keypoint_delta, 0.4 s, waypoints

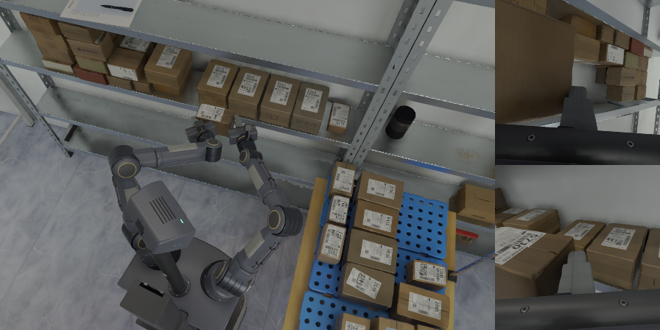R -15 1314 947, -25 17 95, 97 4 25, 0. L -187 1311 934, -39 35 85, -91 0 -41, 0. Base. Camera 2583, 2 87 49, 100 -2 0

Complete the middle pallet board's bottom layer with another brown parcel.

R495498495489499498498499501 L505498495500500500508500503 B446468407
